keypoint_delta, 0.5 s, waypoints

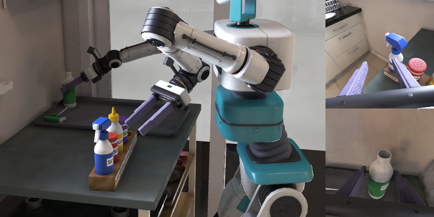R -416 608 2140, -82 53 21, 25 0 97, 74. L -76 509 1380, -70 53 -48, -57 0 82, 65. Base. Camera 701, 0 31 95, 100 0 0

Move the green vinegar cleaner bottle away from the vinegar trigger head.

R500500500508500532492500468 L500500500500500500500500500 B500500500
